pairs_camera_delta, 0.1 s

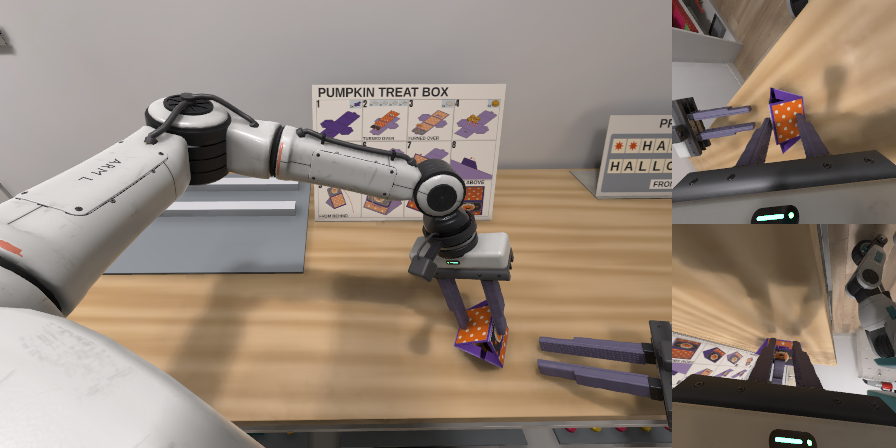R 328 203 479, -75 11 66, -48 60 -64, 30. L 237 160 508, 43 80 42, -77 7 64, 46. Base. Head 31 43. Camera 502, 0 -73 -68

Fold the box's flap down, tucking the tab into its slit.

R: position x=+0 y=+0 z=+0 rotation rx=+0.0 ry=+0.0 rz=+0.1 | L: position x=+0 y=+1 z=+1 grip=+4 | base forward=+0 left=+0 turn_left=+0.0 | head pan=-0.1 tilt=+0.0
